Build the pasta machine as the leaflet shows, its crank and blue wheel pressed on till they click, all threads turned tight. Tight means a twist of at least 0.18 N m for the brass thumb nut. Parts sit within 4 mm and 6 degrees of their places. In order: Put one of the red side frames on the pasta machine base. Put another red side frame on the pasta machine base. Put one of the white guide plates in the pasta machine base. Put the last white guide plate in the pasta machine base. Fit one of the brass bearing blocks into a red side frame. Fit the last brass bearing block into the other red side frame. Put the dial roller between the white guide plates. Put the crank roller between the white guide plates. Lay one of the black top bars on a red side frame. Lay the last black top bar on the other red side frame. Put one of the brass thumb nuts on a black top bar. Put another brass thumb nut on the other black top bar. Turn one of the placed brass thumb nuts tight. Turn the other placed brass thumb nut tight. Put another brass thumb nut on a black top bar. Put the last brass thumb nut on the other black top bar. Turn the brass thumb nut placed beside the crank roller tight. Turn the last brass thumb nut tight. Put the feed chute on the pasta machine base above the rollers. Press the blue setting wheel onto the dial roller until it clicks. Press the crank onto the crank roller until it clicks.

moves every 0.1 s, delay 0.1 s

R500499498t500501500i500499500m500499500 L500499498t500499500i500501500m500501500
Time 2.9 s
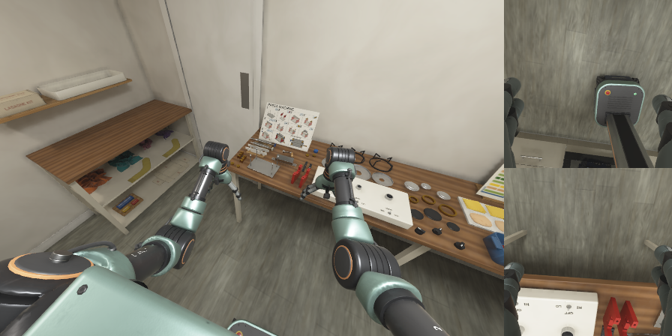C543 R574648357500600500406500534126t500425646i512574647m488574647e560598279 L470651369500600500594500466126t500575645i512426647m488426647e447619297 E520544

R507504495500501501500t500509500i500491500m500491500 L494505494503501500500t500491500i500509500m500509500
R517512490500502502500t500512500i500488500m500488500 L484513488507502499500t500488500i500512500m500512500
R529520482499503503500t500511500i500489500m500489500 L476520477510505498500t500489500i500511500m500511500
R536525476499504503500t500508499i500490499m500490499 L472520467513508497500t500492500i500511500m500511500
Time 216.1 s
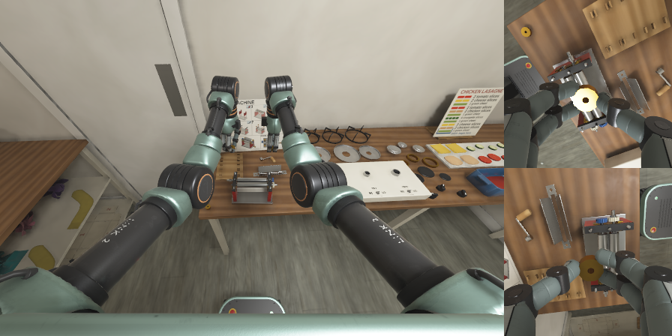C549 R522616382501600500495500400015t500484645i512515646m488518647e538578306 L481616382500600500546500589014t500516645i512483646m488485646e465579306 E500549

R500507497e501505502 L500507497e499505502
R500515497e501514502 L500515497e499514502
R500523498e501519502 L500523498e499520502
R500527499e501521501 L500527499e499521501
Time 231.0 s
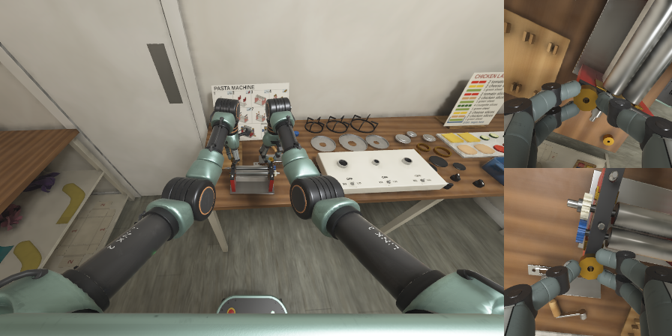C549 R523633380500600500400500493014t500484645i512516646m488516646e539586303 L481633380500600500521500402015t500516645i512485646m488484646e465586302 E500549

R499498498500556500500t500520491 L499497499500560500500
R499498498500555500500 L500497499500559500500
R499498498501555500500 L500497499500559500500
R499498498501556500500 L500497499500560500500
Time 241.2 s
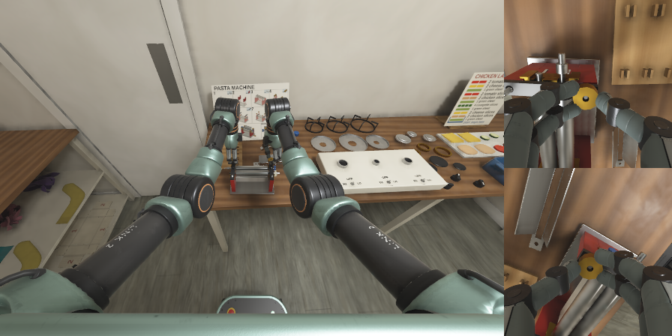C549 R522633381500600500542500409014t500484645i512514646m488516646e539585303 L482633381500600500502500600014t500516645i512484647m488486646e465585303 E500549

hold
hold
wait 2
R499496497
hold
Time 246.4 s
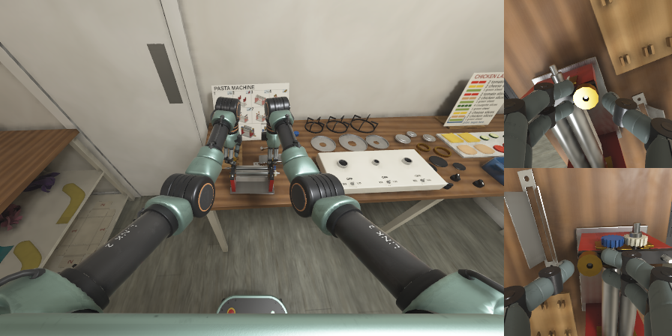C549 R523633381500600500501500400027t500477645i512521646m488522646e539585304 L482632381500600500539500592028t500523646i512478647m488478647e465584304 E500549

hold
Rt500505500i500496500m500495500 Lt500495500i500506500m500505500
L499499498500501499500
Rt500505500i500496500 L499499498500504499500t500495500i500506500m500505500
Rt500505500i500496500m500495500 L500499498501511500500t500495500i500506500m500505500
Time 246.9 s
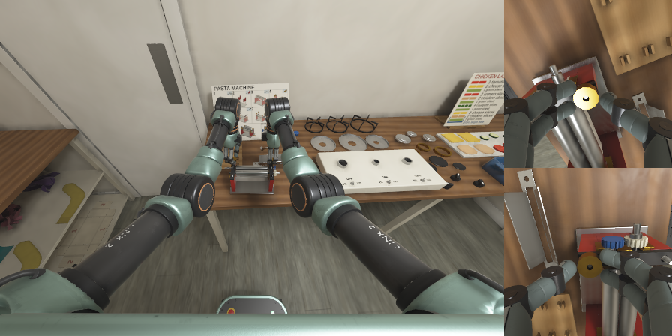C549 R523633381500600500501500400020t500481646i512518646m488518647e539585304 L482633381500600500540500592020t500519646i512482647m488482647e464585304 E500549

Rt500501500i500496500m500501500 L501499498501529500500t500499500i500501500m500505500
R500500498501501500500i500499500m500501500 L501499498500547500500t500495498i500505498m500503499
R500500498501504501500t500508497i500495498m500494498 L500499498500556500500t500487495i500512495m500508497
R500500499500507501500t500516493i500490496m500488496 L500499498501559500500t500480491i500518493m500512495
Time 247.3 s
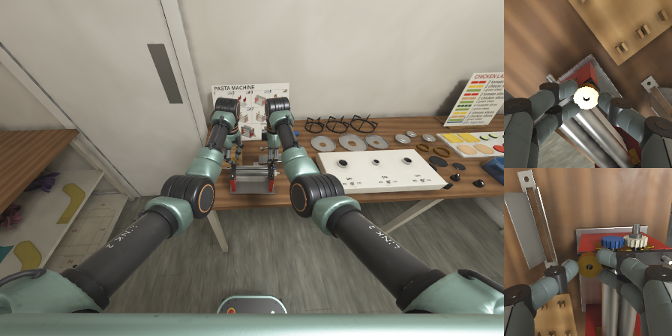C549 R523633381500600501500501400019t500482646i512517647m488519647e539586303 L482633381500600500578500563017t500518646i512483647m488485647e465585304 E500549

R501500499500524500500t500512495i500493497m500491497 L500499498501561500500t500479490i500519492m500514494
R501499498500544500500t500512495i500492497m500492497 L500498498500560500500t500479490i500519492m500515494
R501499497500557500500t500514494i500490496m500490496 L499498498500560500500
R501499497500560500500i500489496m500489496 L499498498501560500500t500480491
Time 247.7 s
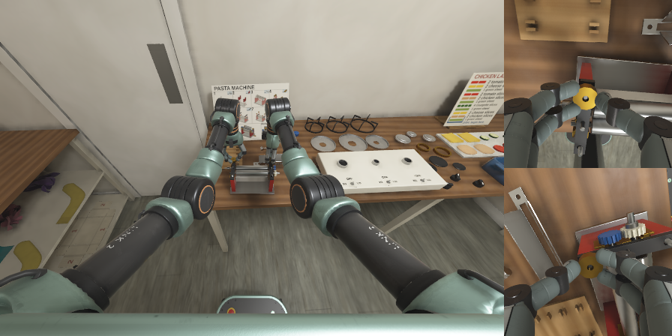C549 R523633381500600501457500410015t500484645i512516646m488516646e539586303 L482633381501600500598499482014t500516645i512484647m488486646e465586303 E500549

R501499497500559500500t500515494 L499498498501559500500
R500499497500559500500t500516493i500488496m500488496 L500498498501559500500
R500499497500560501500t500517492m500487495 L500498499500561500500
R500499497500560501500t500518492i500487495m500486495 L500498499500560500500
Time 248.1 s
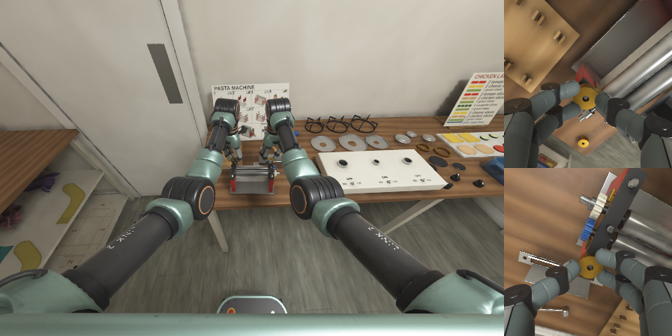C549 R523633381500600500404500472014t500484645i512515646m488516646e539586303 L482633380500600500552500415014t500516645i512484647m488486646e465586303 E500549

R500499497500560501500t500520490i500486494m500485494 L500498499501560500500
R499499498500560500500t500520491 L500498499501560500500
R499499498500559500500 L500498499501560500500
R499499498500560500500 L500498499500561500500
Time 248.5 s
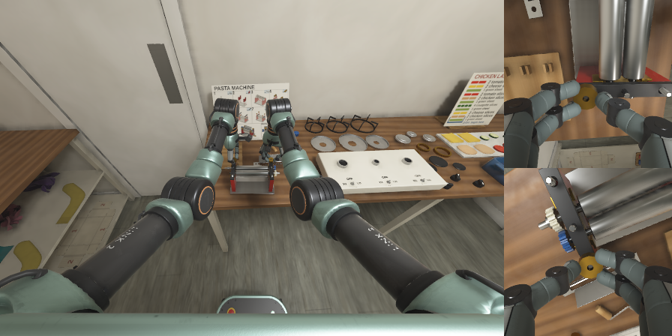C549 R523633381500600500417500555014t500484645i512515646m488516646e539586303 L481633381500600500469500405014t500516645i512484647m488486646e465586303 E500549

R499499498500559501500 L500498499500559500500
R499498498500560501500 L501498499500560500500
R499498498500560500500 L501498498500560500500
R499499499500559500500 L501498498500559500500
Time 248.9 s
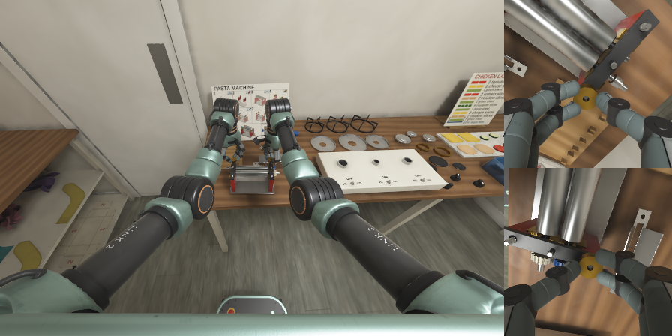C549 R523633380500600500487500599014t500484645i512515646m488516646e539586303 L481633381500600500408500462014t500516645i512484647m488486646e464586303 E500549

R499499499501559500500 L501498498500559500500
R500498499501560500500 L501498498500560500500
R500498499501560500500 L501498498500560500500
R500498499500560500500 L501498498500560500500
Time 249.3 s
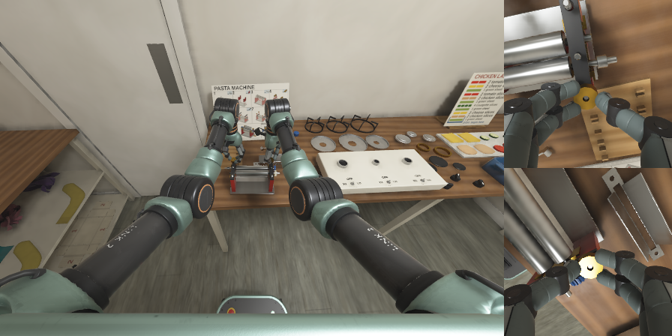C549 R522633380500600500565500576014t500484645i512515646m488516646e539586302 L481633381500600500410500544014t500516645i512484647m488486646e464585303 E500549

R500498499500560500500 L501498498500560500500
R500498499500560500500 L501498498501561500500
R501498499501559500500 L500498498501559500500
R501498499501560500500 L500497498500542500500
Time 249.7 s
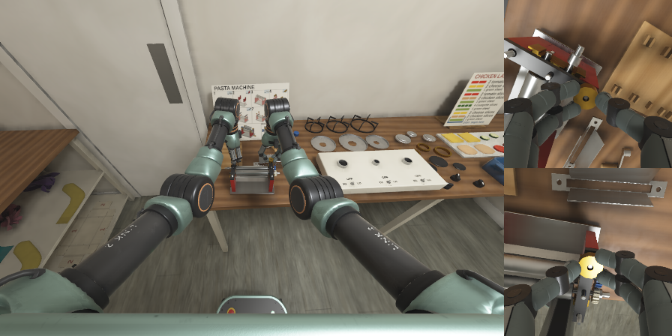C549 R522633381500600500599500490014t500484645i512515646m488516646e539586303 L482633381500600500484500599014t500516645i512484647m488486646e465585303 E500549

R501499499500560500500 L500497498500520500500
R501498499500559500500
R501498499500559500500
R501498498500547500500 L499498498
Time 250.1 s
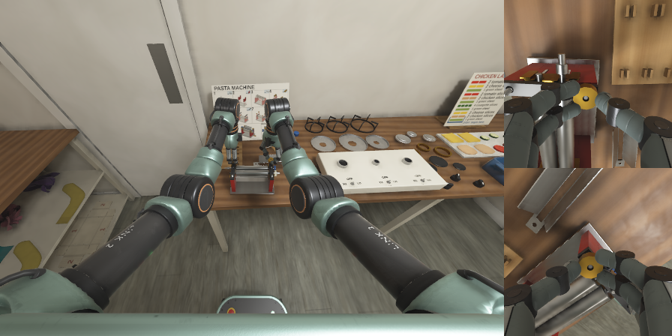C549 R522633381500600500566500425014t500484645i512515646m488516646e539585303 L482633381500600500502500600014t500516645i512484647m488486646e465585303 E500549

R501498498500525500500
hold
hold
hold
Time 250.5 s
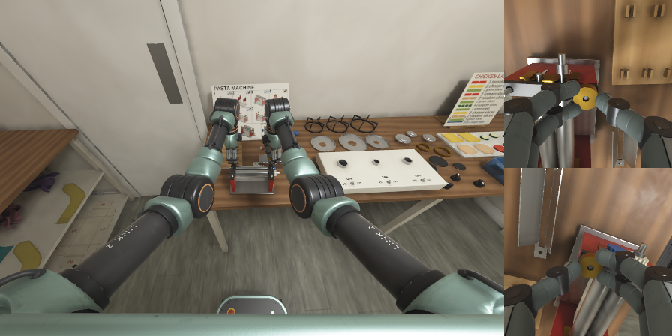C549 R522633381500600500539500408014t500485645i512515646m488516646e539585303 L482633381501600500502500600014t500516645i512484647m488486646e465585303 E500549

hold
R500498498500496500500t500515494i500489496m500489496 Lt500485494i500514495m500511496
R500498498500489500500t500505498i500496499m500496499 Lt500495498i500505499m500504499
R500498498500471500500t500499500i500501500m500501500 Lt500501500i500499500m500499500
R500498497500453500500t500498500i500502500m500502500 Lt500502500i500498500m500498500
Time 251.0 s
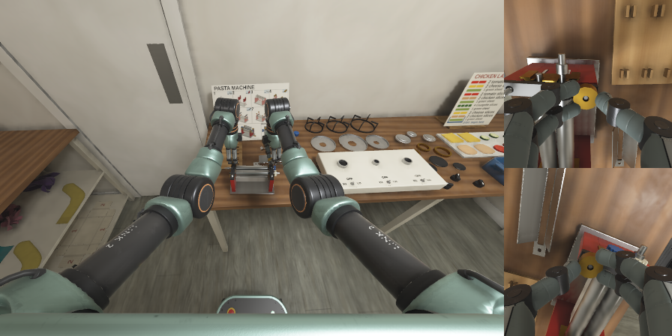C549 R522633381500600500549500413016t500484645i512516646m488517646e539585303 L482633381500600500502500600015t500517645i512483647m488485647e464585303 E500549

R500499497501442500500t500497500i500503500m500503500 L499498498500496500500t500503500i500497500m500497500
R500499497501441500500t500497500i500503500m500503500 L499498498500492500500t500504500i500496500m500496500
R499499497500441500500 L500499498500477500500t500504500i500496500m500495500
R499499497500440499500 L500499498500459500500i500498499m500495499
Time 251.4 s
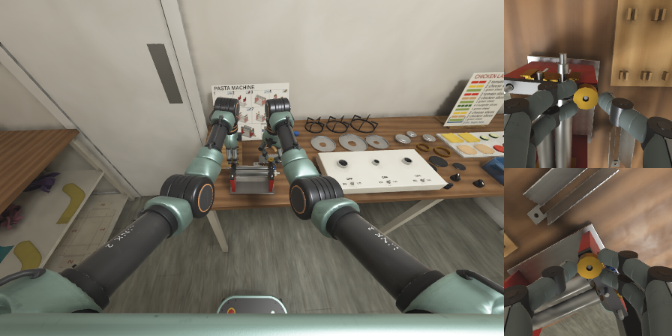C549 R522633381500600501597500475023t500480645i512519646m488520646e539586303 L481633381500600500493500600023t500521646i512480647m488481647e464585303 E500549

R500499497500441499500t500499500i500501500m500501500 L500499498500448500500m500497500
R501499497500441500500t500498500i500502500m500501500 L499499497500446500500t500501500m500499500
R501498498500441500500m500501500 L499499497500445500500
R501499498500442500500m500501500 L500499497500446500500
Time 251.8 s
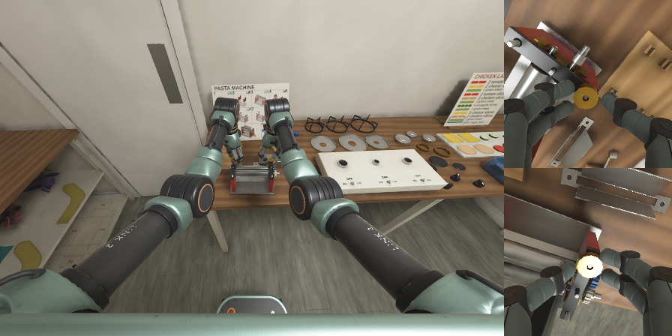C549 R522633380500600500582500557026t500478645i512521646m488521647e539586303 L481633381500600500428500569028t500523646i512478646m488478647e465586303 E500549

R501499498500440500500 L500498498500445499500
R501499498500440500500 L500499497500445499500
R501499498500441500500 L499499497499445500500
R501499498500441500500 L500499497499445500500
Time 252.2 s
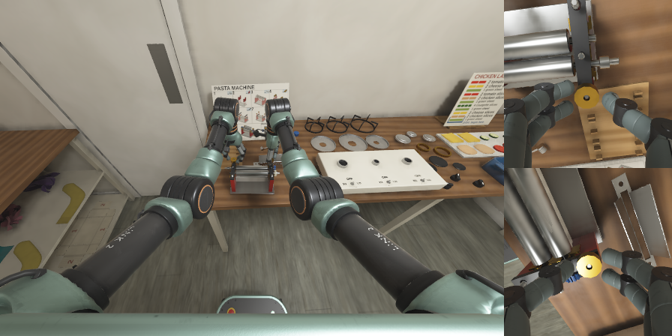C549 R523633380500600500510500599027t500477645i512522646m488522647e539586303 L481633381500600500400500496028t500523646i512478646m488478647e464586303 E500549

R501499498501441500500 L500498498500445500500
R501498499501441500500 L500499498500445500500
R501498499500441500500 L501499498500445500500
R501499499500441499500 L501499498500445500500
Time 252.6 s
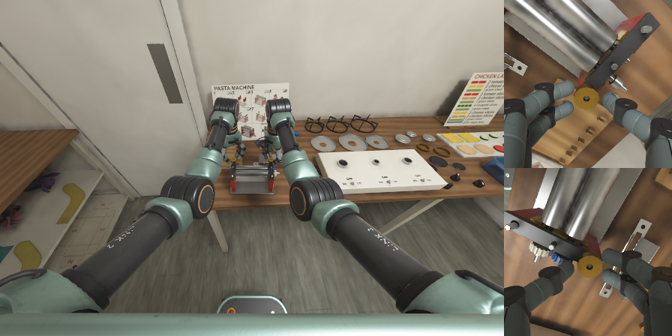C549 R523633381500600501433499574027t500477645i512522646m488522647e539586303 L481633381500600500432500427028t500523646i512478646m488478647e464586303 E500549

R500499499500440499500 L501499498500444500500
R500499499500441500500 L500499498500446500500
R500498499500441500500 L500498498500445500500
R500499499500441500500 L501498498500445500500
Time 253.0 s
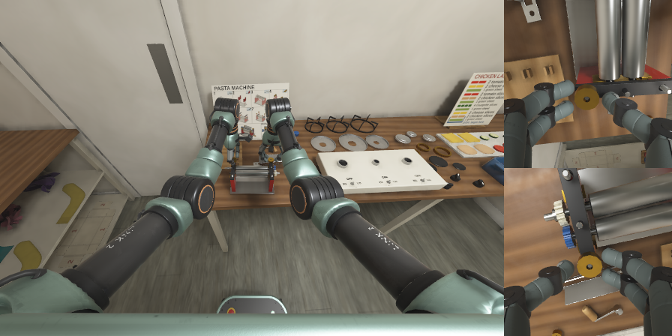C549 R523633381500600500400500497027t500477645i512522646m488522647e539586303 L481633381500600500505500400028t500523646i512478646m488478647e465586303 E500549

R500498499501440500500 L501498498500445500500
R500499499501441500500 L500499499500446500500
R500499499500441500500 L500499499500444500500
R499499499500441499500 L500499499500445500500
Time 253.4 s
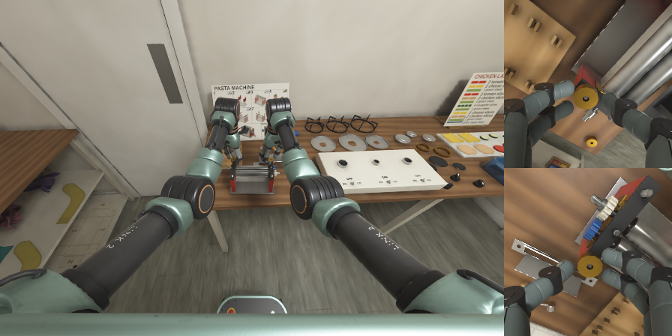C549 R523633381500600500445500416027t500477645i512522646m488522647e539585303 L482633381500600500581500442028t500523646i512478646m488478647e465585303 E500549

R499498499500442499500 L500499499500446500500
R499499498500457500500 L500499499500444500500
R500498498500480500500 L500498499500442500500
L500498499500442500500
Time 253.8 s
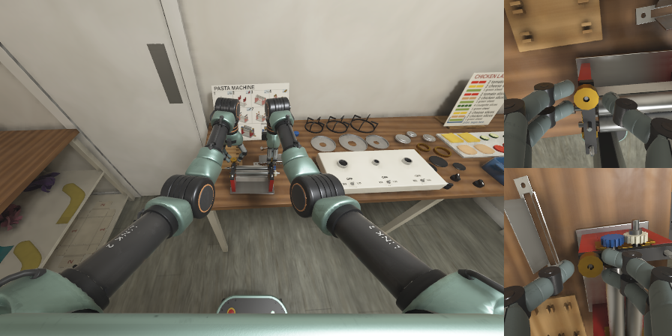C549 R523633381500600500501500400027t500477645i512522646m488522647e539585304 L482633381501600500598499518028t500523646i512478646m488478647e465585303 E500549

R500499498 L500499499500443500500
L499499499500442500500
L499499498500442500500
L499499498500458500500
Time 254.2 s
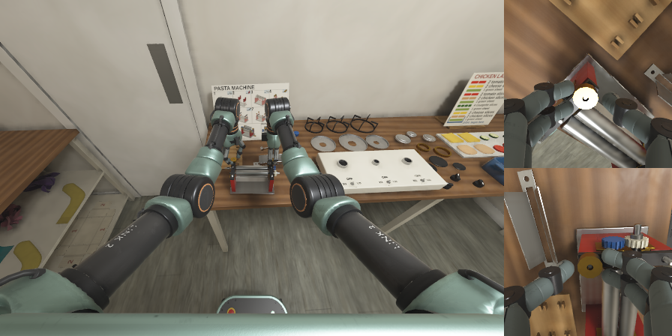C549 R523633381500600500501500400027t500477645i512522646m488522647e539585304 L482632381501600500562500578028t500523646i512478646m488478647e465585303 E500549

L500499498500480500500
hold
hold
Rt500501500i500499500m500498500 L500499498500501501500t500498500i500501500m500502500
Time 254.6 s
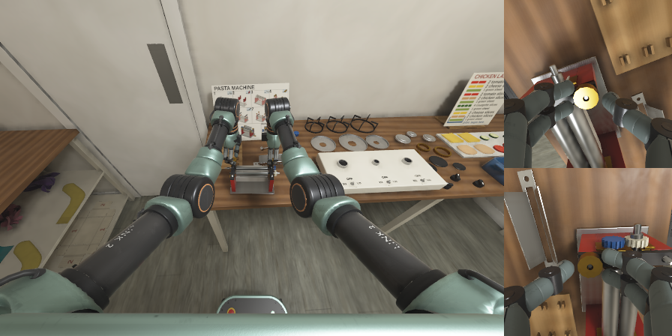C549 R523633381500600500501500400027t500477645i512522646m488522647e539585304 L482633381500600500538500592028t500523646i512478646m488478647e465585303 E500549

Rt500505500i500496500m500495500 L500499498500502501500t500495500i500505500m500505500
L500499498500504500500t500495500
Rt500505500i500496500m500495500 L500499498500510500500t500495500i500505500m500505500
Rt500505500i500496500m500499500 L500499498500529500500t500495500i500501500m500505500
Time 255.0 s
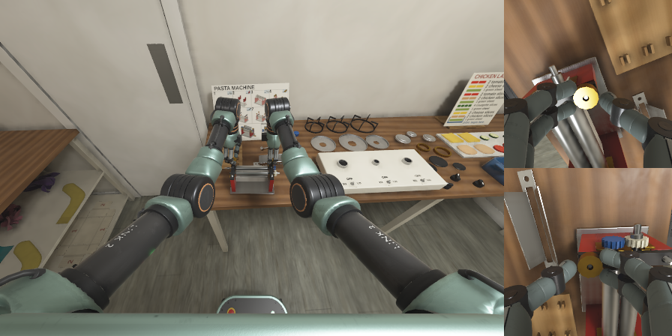C549 R523633381500600500501500400019t500482645i512518646m488518647e539585304 L482633381500600500545500590020t500519646i512482647m488482647e465585304 E500549

Rt500499500i500496500 L500499498500548500500t500500499i500499500m500505500
Rt500501500i500500501m500499500 L500500498500557500500t500488495i500510497m500508497
R501499498501501501500t500513495i500492497m500489496 L500500498500559500500t500478489i500520492m500516493
R501499498501504501500t500525488i500483492m500480492 L500499498500560500500t500470483i500526488m500522489
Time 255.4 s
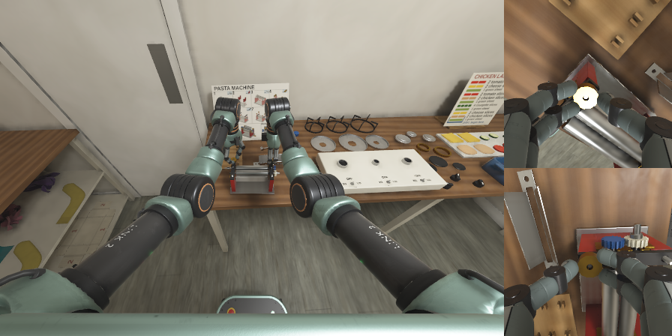C549 R522633381500600500501500400019t500482646i512517647m488518647e539585304 L482633381500600500589500545015t500516645i512483646m488485646e465585304 E500549

R500500498500510500500t500532481i500475488m500474488 L499499498500560500500t500470483i500525488m500523489
R501499498499529500500i500477489 L499500498500561500500t500473485m500523489
R501500498499548500500t500529484 L500501498500559500500t500476486
R501501498499557500500t500524486m500477489 L499501498500559500500
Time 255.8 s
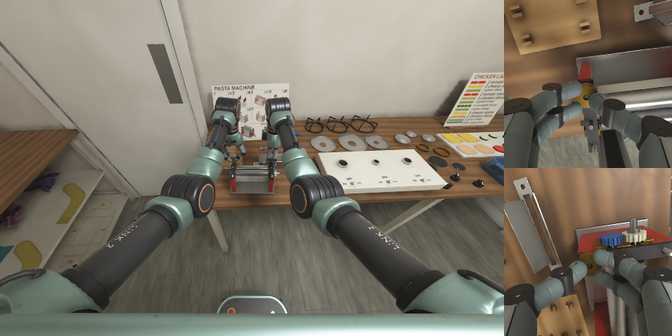C549 R523632382499600501472501404006t500490642i512513645m488513646e539585304 L482632381500600500592500461006t500509642i512486645m488487646e465585304 E500549

R501501498499559500500 L499501498500559500500
R501501497500560501500 L499501498500559500500
R501501497500561501500 L499501499500560500500
R501501497499560501500 L500501499500560501500
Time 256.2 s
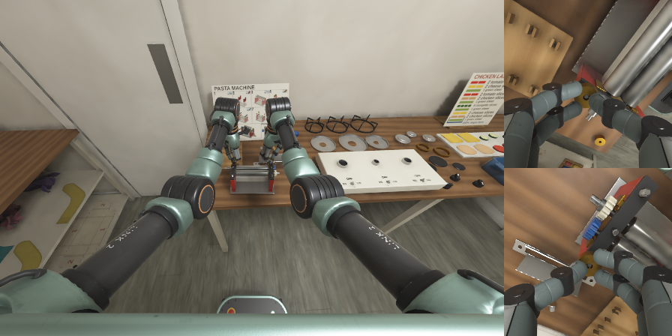C549 R523632381500600501410500457006t500490642i512513645m488514646e539586303 L481632381500600500532500405006t500509642i512486645m488487646e465586303 E500549

R500501497499561501500 L500501499500561501500
R500501497499559500500 L500501499500559500500
R500501497500560500500 L500501499500560500500
R500501497500561501500 L500501499500560500500
